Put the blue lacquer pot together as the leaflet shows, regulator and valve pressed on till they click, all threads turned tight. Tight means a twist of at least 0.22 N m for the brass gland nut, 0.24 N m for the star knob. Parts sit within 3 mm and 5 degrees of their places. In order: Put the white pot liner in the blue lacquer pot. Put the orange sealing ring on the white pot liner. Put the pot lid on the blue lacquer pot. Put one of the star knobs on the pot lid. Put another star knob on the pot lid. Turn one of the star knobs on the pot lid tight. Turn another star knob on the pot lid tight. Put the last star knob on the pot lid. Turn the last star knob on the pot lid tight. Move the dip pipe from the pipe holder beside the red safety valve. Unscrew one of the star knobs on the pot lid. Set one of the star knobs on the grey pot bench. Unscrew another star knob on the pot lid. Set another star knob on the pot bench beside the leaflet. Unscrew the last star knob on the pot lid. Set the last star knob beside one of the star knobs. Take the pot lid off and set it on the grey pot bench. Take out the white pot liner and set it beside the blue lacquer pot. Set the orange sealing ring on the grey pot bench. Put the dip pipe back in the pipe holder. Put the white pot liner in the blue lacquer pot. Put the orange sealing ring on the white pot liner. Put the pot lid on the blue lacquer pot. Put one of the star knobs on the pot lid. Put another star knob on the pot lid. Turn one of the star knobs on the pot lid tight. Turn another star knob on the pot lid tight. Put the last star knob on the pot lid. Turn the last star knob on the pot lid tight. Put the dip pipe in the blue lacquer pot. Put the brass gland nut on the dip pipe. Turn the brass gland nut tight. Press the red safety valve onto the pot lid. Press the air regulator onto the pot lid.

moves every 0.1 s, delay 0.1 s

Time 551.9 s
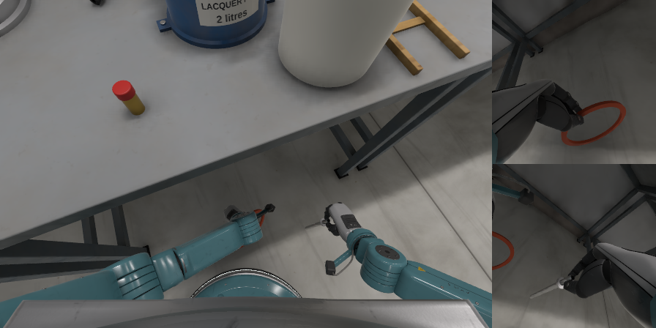C568 R557664273500600505492495600000t515536624i516557625m507545563e613580213 L495698277528595485574469441001t515461624i522446625m504444625e449604237 E500568

B496490509
B496489509
B496489510
B496488511
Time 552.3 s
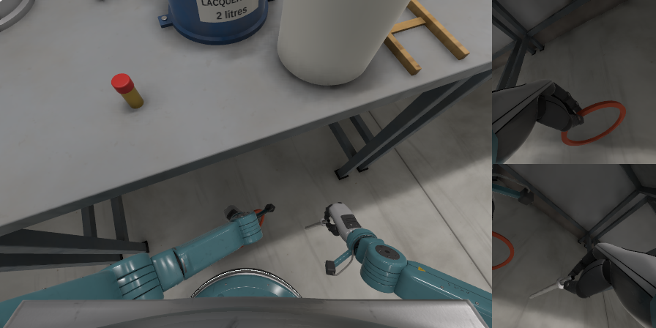C568 R557665273500600505492495600000t515536624i516557625m507545563e613580213 L495698277528595485574469441001t515461624i522446625m504444625e449603236 E500568

B496487511
B496487511
B495487512
B495486513
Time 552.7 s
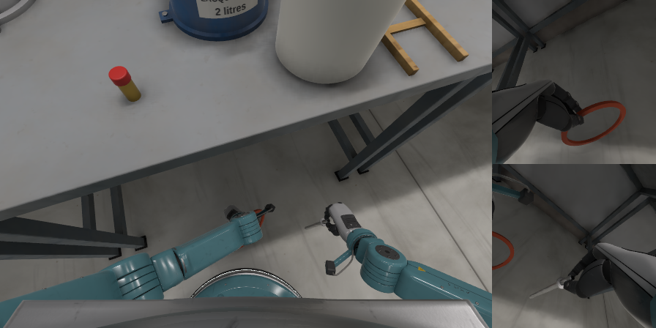C568 R557664273500600505492495600000t515536624i516557625m507545563e614580213 L495698277528595485574469441001t515461624i522446625m504444625e450603236 E500568

B495485513
B495485513
B494485513
B494485514
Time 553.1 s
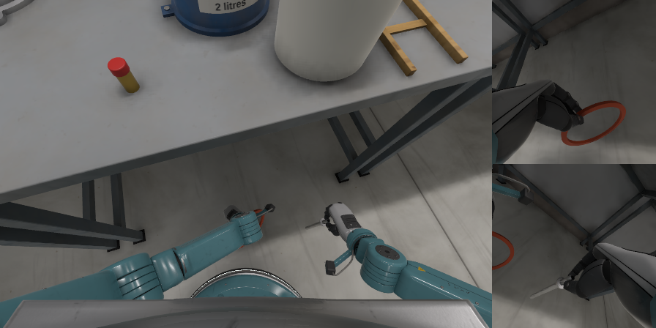C568 R557664273500600505492495600000t515536624i516557625m507545563e613580213 L495698277528595485574469441001t515461624i522446625m504444625e449603237 E500568

B494484514
B495484514
B495484514
B494484515
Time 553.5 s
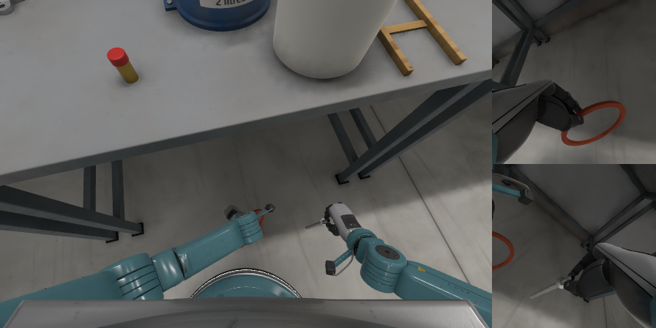C568 R557664273500600505492495600000t515536624i516557625m507545563e613580213 L495698277528595485574469441001t515461624i522446625m504444625e449603237 E500568

B494484515
B494484515
B494484514
B494483514
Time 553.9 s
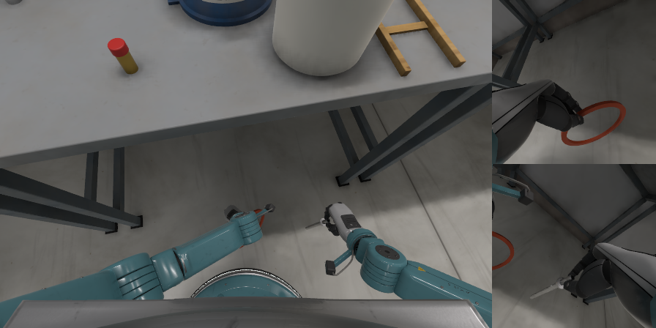C568 R557664273500600505492495600000t515536624i516557625m507545563e614580213 L495698277528595485574469441001t515461624i522446625m504444625e450603236 E500568

B494483514
B495484514
B495485514
B495485514
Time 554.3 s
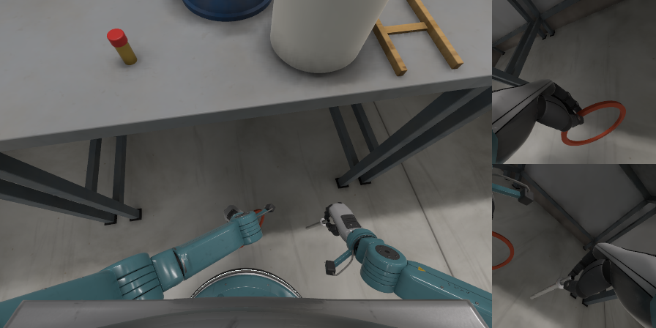C568 R557664273500600505492495600000t515536624i516557625m507545563e614580213 L495698277528595485574469441001t515461624i522446625m504444625e450603236 E500568

B494485514
B494485513
B495485513
B495486512
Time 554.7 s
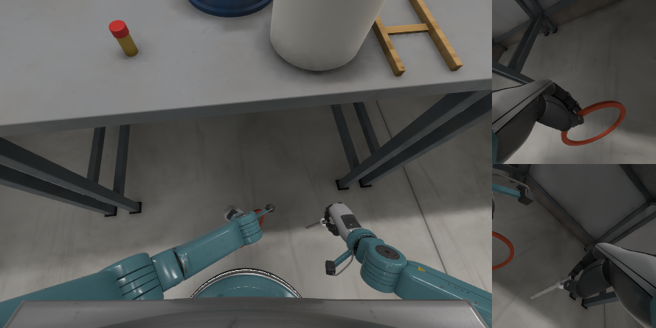C568 R557664273500600505492495600000t515536624i516557625m507545563e613580213 L495698277528595485574469441001t515461624i522446625m504444625e449604237 E500568

B495487512
B495487512
B496487511
B496488510
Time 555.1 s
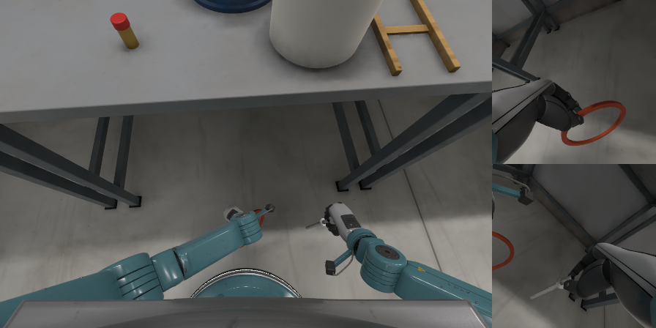C568 R557664273500600505492495600000t515536624i516557625m507545563e614580213 L495698277528595485574469441001t515461624i522446625m504444625e450603237 E500568

B496489510
Lt505471486m501511495 B496490510
B497490509
B497491508
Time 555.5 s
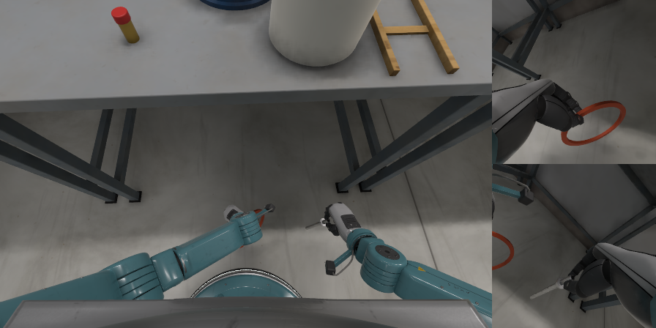C568 R557664273500600505492495600000t515536624i516557625m507545563e613580213 L495698277528595485574469441001t515461624i522446625m504444625e450603237 E500568

B497492507
B497492507
B497493506
B498494505
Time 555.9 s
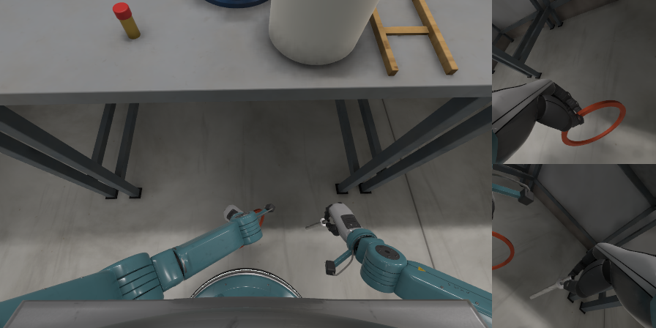C568 R557664273500600505492495600000t515536624i516557625m507545563e613580213 L495698277528595485574469441001t515461624i522446625m504444625e449603237 E500568

B498495505
B498495504
B499496503
B499497503
